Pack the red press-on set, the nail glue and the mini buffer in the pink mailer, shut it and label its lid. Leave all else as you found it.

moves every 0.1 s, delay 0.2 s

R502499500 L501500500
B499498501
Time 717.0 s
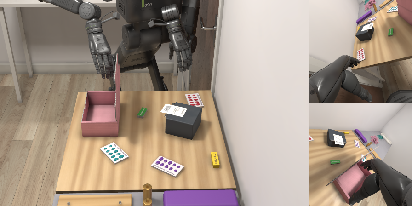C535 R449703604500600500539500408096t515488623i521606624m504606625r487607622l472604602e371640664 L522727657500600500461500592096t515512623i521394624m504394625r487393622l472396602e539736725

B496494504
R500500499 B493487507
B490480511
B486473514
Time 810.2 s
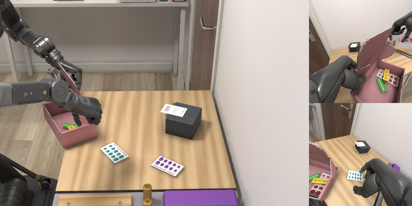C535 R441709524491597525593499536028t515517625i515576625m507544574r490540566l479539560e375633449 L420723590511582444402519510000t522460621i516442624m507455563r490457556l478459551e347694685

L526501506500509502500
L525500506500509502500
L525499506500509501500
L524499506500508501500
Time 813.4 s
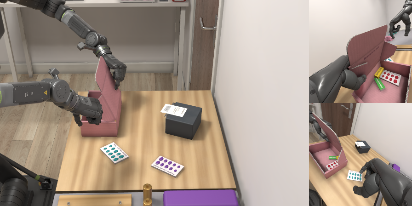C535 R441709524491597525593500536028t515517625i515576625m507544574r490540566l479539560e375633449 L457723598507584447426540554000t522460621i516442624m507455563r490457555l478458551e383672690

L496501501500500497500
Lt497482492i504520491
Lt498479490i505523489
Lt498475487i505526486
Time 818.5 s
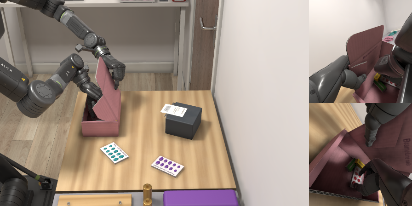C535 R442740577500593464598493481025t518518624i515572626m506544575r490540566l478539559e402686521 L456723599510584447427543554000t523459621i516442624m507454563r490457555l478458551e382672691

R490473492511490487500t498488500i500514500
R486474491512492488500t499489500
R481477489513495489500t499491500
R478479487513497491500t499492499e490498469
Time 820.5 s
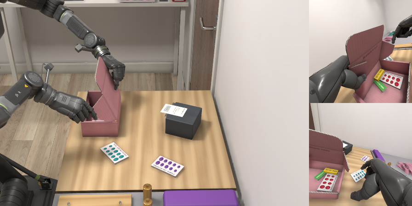C535 R438716539523590536594488469054t515500625i515594626m506544575r490540566l478539559e376661457 L456723598510584447428543554000t523459622i516442624m507454563r490457555l478458551e382672691

R535495499513500506500
R535497504513500505500
R532499511512500504500
R525501516510500504500
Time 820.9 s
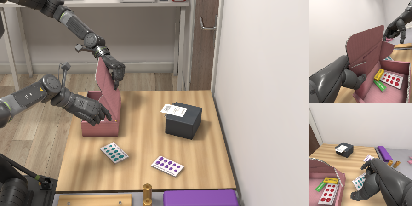C535 R450714539516585551595501469054t515500625i515594626m506544575r490540566l478539559e379657456 L456723598510584447428543554000t523459622i516442624m507454563r490457555l478458551e382672691

R511502518506500502500
R499502517
R492502514
R492502512
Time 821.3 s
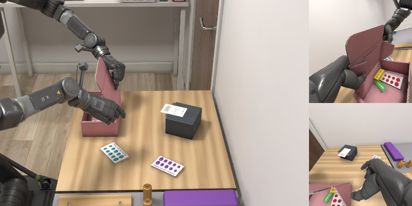C535 R458715545512579560595509469054t515500625i515594626m506544575r490540566l478539559e384660460 L456723598510584447427543554000t523459622i516442624m507454563r490457555l478458551e382672691

R494502512
R495501513 Lt495472485
R497500513e507503507
R497500513t505498500
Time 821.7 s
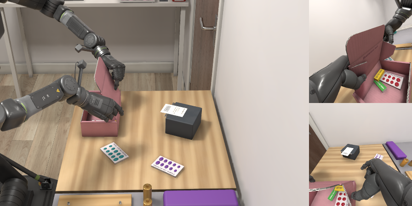C535 R456716550513579560595508469053t512501624i515594626m506544575r490540566l478539559e385663462 L456723599510584447428543554000t523459622i516443624m507454563r490457555l478458551e382672691

R498500510
R499499504500501500500t506498500
hold
R499499500
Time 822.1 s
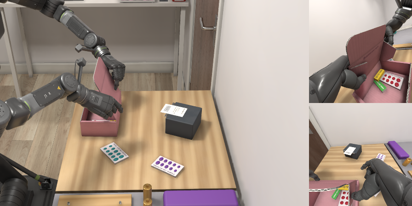C535 R455716554512579560595508469054t514500624i515594626m506544575r490540566l478539559e387663464 L456723598510584447428543554000t522459622i516442624m507454563r490457555l478458551e382672691

hold
Le497505498
L499500499e492513495
Le489519493
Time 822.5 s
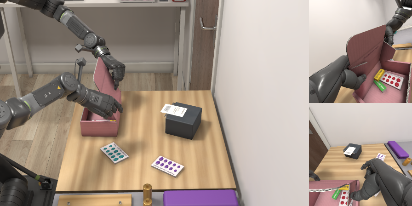C535 R455716553513579560595508469054t516500624i515594626m506544575r490540566l478539559e387663464 L456723598510584447428543554000t522459622i516442624m507454563r490457555l478458551e382673691

Le487521491
Le487521490
Le487522488
L500500500e487522486
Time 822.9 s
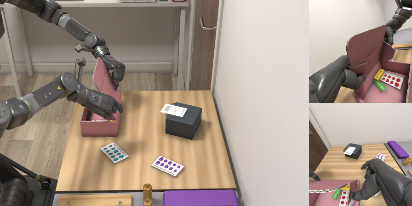C535 R455716554513579560595508469054t516499624i515594626m506544575r490540566l478539559e387663464 L456723598510584447428543554000t522459622i516442624m507455563r490457555l478458551e377681688

Rt502499500 Le487521485
hold
Rt501500500 Le496506495
hold
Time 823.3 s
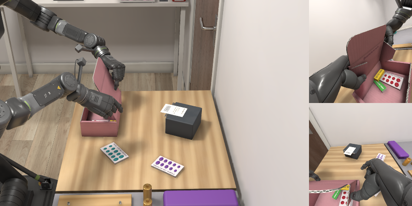C535 R455716553513579560595508469055t516499624i515594626m506544575r490540566l478539559e387663464 L456723598510584447427543554000t522459622i516442624m507455563r490457555l478458551e372688683

hold
hold
R498500500501502500500 L499500500500500499500
R496501500501503500500 L498500500500500497500
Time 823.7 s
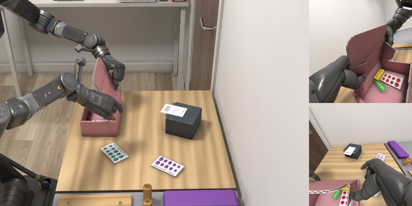C535 R455716553513579560595509469055t516499624i515594626m506544575r490540566l478539559e387663464 L456723598510584447427543554000t522459622i516442624m507455563r490457555l478458551e372689682

R494503501t501500500 L497501500500500495500
R493504502 L496502500500500493500
R492506503 L495502500500500492500
R492507504t501500500 L494503500500500490500
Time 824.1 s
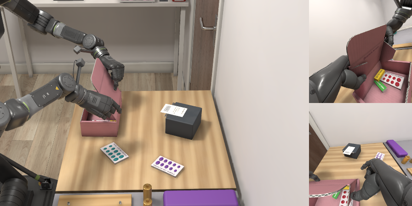C535 R453717554514578561594509467054t515500624i515594626m506544575r490540566l478539559e386665464 L455724598517583447431549554000t522459622i516442624m507455563r490457555l478458551e369690683

R491508503 L494504500500500489500
R491508502 L493504500500500488500
R492509501t501499500 L493504500500500488500
R492510500 L493505500500500487500
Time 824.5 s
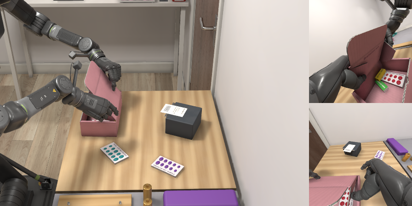C535 R450720554514578561594509467053t515500624i515594626m506544575r490540566l478539559e384667465 L454725598528580446438557554000t522459622i516442624m507455563r490457555l478458551e364692682

R492510500 L494505500499500487500
R493510500 L494505500499500488500
R494510500 L495505500500500488500
R496509501t501499500 L496506499500500489500
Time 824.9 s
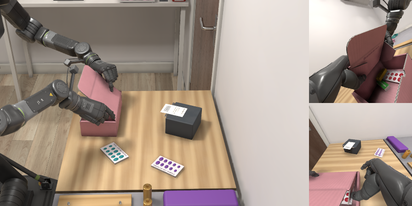C535 R447725554514578561594509467054t515500624i515594626m506544575r490540566l478539559e382669465 L452726599541573446449568553000t522459622i516442624m507454563r490457555l478458551e355699677

R497508501 L496505499500500490500
R498507501 L497505500500500492500
R499505500t502498500 L498504500500500493500
R499504500 L498503500500499495500
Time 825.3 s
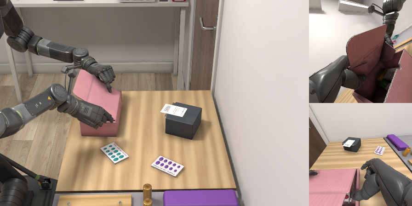C535 R446728555514578561594509467054t515500624i515594626m506544575r490540566l478539559e381671465 L450728599550567445459574553000t522459622i516442624m507454563r490457555l478458551e348704668

hold
L500502500500500499500
hold
hold
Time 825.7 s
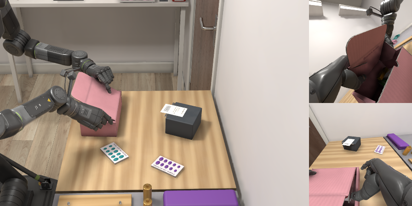C535 R445730554514578561594509467054t515499624i515594626m506544575r490540566l478539559e380672465 L450728599554564446463576553000t522459622i516442624m507454563r490457555l478458551e346706665

R501498495500501500500e501494496
R502495488499501501500
R505489483498498504500t502500500
R508484483498496507500
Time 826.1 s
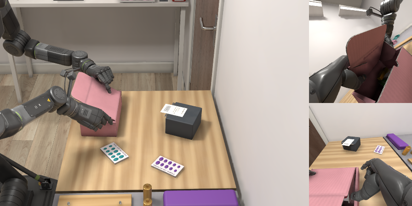C535 R446728551514579560594509466055t515499624i515594626m506544575r490540566l478539559e381670464 L450728599554564446463576553000t522459622i516442624m507454563r490457555l478458551e346706665

R512479488498494509500t500501500
R515476497498492511500t499501500
R516476509497490512500
R515478520496489513500t499500500
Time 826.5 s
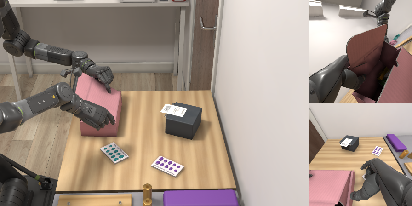C535 R450720548498581558594521475054t516500624i515594626m506544575r490540566l478539559e385659461 L450728599554564446463576553000t522459622i516442624m507454563r490457555l478458551e346706665

R513485529494488514500
R511491536493487514500 Lt497471484i506530484
R509499540493487514500e540493543
R508505541494487513500
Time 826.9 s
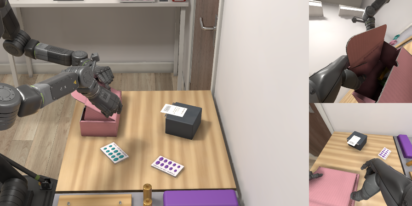C535 R454715559473583549592537489054t515499624i515594626m506544575r490540566l478539559e400653471 L450728599554564446463576553000t522459622i516442624m507454563r490457555l478458551e346706665

R507509539494487511500
R505512537494487510500
R503515532495489508500
R500517526497491506500
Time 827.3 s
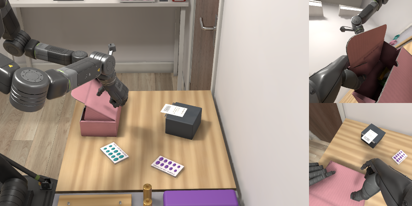C535 R456718573454580537587550500054t515499624i515594626m506544575r490540566l478539559e413654490 L450728599554564446463576553000t522459622i516442624m507454563r490457555l478458551e346706665

R498518517498493504500
R496516511499496502500
R495510505
R496504501
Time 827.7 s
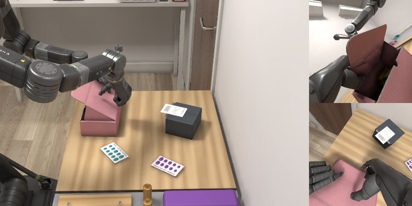C535 R456725581444578529582556507054t515499624i515594626m506544575r490540566l478539559e416657502 L450728599554564446463576553000t522459622i516442624m507454563r490457555l478458551e346706665

R497501499
hold
R498500500
hold
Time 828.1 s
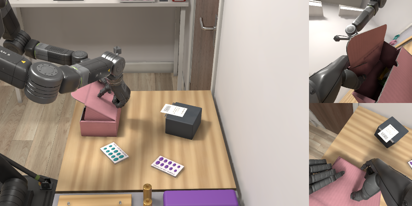C535 R455727581445578529583556507054t515500624i515594626m506544575r490540566l478539559e415658502 L450728599554564446463576553000t522459622i516442624m507454563r490457555l478458551e346706665

hold
hold
L500499500
Rt499500500
hold
hold
L499499500
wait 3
Lt497479490i504522490
L500500500t499494498i501507498
Lt500501500i500499500
Li499499500
Lt499502500i500499500
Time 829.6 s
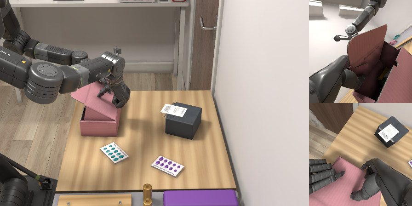C535 R454727581444578529582556507054t515500624i515594626m506544575r490540566l478539559e415658502 L450728599554564445463576553000t523460622i516441625m507455563r490457555l478458551e346706665

Lt499502500i500498500
Lt498508501i500494500m500500502r500501502l500501501
Lt494511501i499492500m500501506r500502504l500501502
Lt492512501i499494500m500502510r500502507l501502505
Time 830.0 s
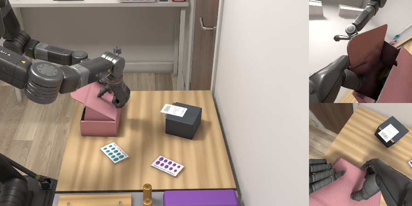C535 R454727581444578529582556507054t515500624i515594626m506544575r490540566l478539559e415658502 L450729599554565446463576553004t522465623i516437625m507455563r490457556l478458551e346706665

Lt492509501i500499500m499501507l500501503
Lt494505501l501502504
Lt496502501i500501501m500500503r500500502l501502503
Rt499501500 L499498500t497499500m500500502r500500502l501501504
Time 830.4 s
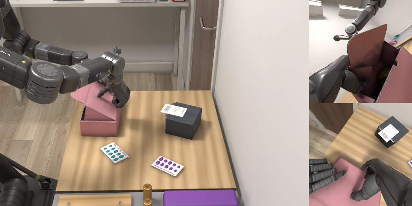C535 R454727581444578529582556507054t515499624i515594626m506544575r490540566l478539559e415658502 L450729599554565446463576553019t514478624i515432625m506456572r490459562l478460555e346706665

L500497500t499497500m500500502r500500502l500500502
L500497501t500496500r500500502
L500496501t501495500l500500501
L499495503t502494500
